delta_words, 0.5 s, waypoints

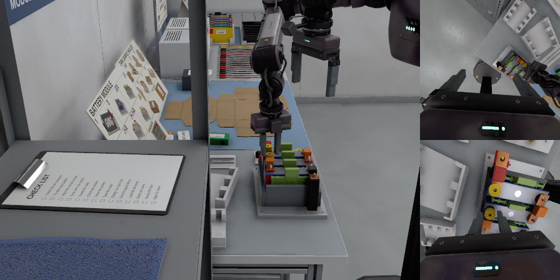R 168 680 1368, 1 100 0, 97 -1 26, 32. L 235 391 1136, 0 100 0, -51 0 86, 110. Base. Camera 829, -1 42 91, 100 2 0

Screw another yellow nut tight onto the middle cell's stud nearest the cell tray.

R down 8 away 1 ccw 2 close 17 L right 1 away 1 tipaway 0 B500500500
